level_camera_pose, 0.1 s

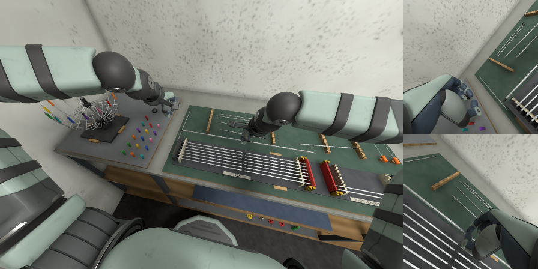R 166 447 316, -18 97 -17, 31 22 93, 0, tips 15 33 90, 16 44 92, 5 36 59, -9 34 52. L -117 354 380, 0 100 0, -21 0 -98, 2, tips 14 -29 91, 15 -51 92, 5 -37 62, -8 -34 55. Base. Head 12 52. Camera 558, 0 79 62, 100 0 0
R541612329482597483531522593000t500500500i500500500m500500500r500500500 L471588345500600500479500402002t500500500i500500500m500500500r500500500 B500500500 E500500

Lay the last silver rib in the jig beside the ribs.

R542612329t500502499i500498499
